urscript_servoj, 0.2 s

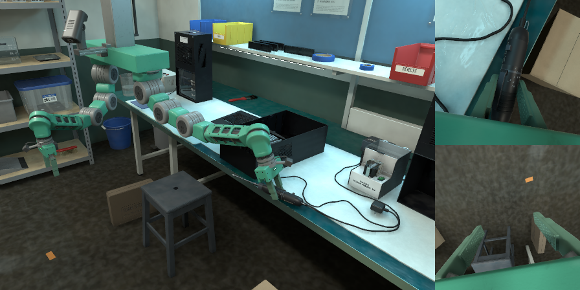R joints -34 15 49 49 120 148 154, 470 77 684, 0 0 -100, 0 -100 0, 104. L joints 91 65 6 34 143 98 -24, -43 1016 768, -12 39 -91, 99 14 -7, 36. Torso joints 29. Base. Camera 799 1557 1454, -62 -65 -44, -72 69 1
servoj([-0.5878, 0.2590, 0.8469, 0.8604, 2.0924, 2.5817, 2.6803]) # right
rq_move(0) # right
servoj([1.5902, 1.1352, 0.1115, 0.5887, 2.5016, 1.7138, -0.4272]) # left
rq_move(168) # left
set_torso([0.029])
set_base([0.000, 0.000, 0.0000])

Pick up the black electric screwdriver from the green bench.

servoj([-0.5884, 0.2592, 0.8463, 0.8607, 2.0929, 2.5813, 2.6812]) # right
servoj([1.5902, 1.1361, 0.1118, 0.5888, 2.5005, 1.7135, -0.4267]) # left
rq_move(254) # left
